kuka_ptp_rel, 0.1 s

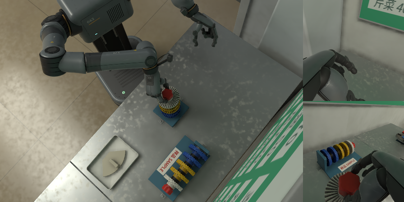R joints 121 43 -101 94 -96 77 -48, 572 18 249, 26 28 -93, 65 -76 -5, 24, tips 16 20 123, 26 75 125, 6 45 63, -14 42 56. L joints 37 133 -30 135 -99 40 -53, 489 286 273, 54 -44 -72, -55 -83 9, 37, tips 17 -10 123, 27 -83 125, 6 -44 75, -13 -40 67. Torso joints 579. Base. Camera 978 -137 1534, -31 7 -95, 55 82 -12

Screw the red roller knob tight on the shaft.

R: PTP_REL {A1 -0.02, A2 0.19, A3 0.04, A4 0.07, A5 -0.07, A6 -0.24, A7 -0.51}
R: GRIP(10.0)
R: SET_thumb({thumb_x -5.0, thumb_y -11.0, thumb_z 2.5})
R: SET_index({index_x 1.5, index_y 12.1, index_z 3.0})
L: PTP_REL {A1 0.04, A2 0.08, A3 -0.11, A4 0.01, A5 0.04, A6 -0.11, A7 -0.04}
L: GRIP(36.6)
